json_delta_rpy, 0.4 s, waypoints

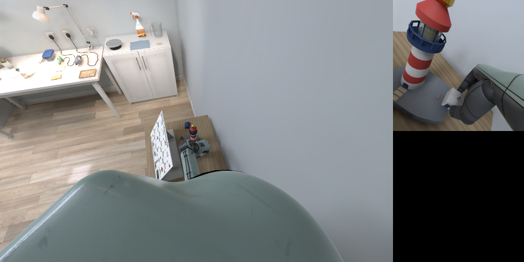R 463 257 839, 0 0 -100, 91 -42 0, 19, tips 20 30 148, 20 82 150, 8 54 76, -13 52 68. Base. Head 35 58. Camera 86 39 1803, 44 30 -85, 57 -82 0

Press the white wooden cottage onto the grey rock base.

{"arm": {"position": {"x": 14.6, "y": 32.0, "z": -4.0}, "rotation": {"roll": 0.2, "pitch": -0.3, "yaw": 0.4}, "grip": 0.03, "thumb": {"thumb_x": 4.1, "thumb_y": 38.8, "thumb_z": -14.9}, "index": {"index_x": 7.7, "index_y": -39.0, "index_z": -15.9}, "middle": {"middle_x": 0.0, "middle_y": -0.7, "middle_z": 0.6}, "ring": {"ring_x": 0.0, "ring_y": 0.1, "ring_z": 0.0}}, "base": {"forward": -0.1, "left": 0.0, "turn_left": 0.0}, "head": {"pan": -0.1, "tilt": 0.0}}
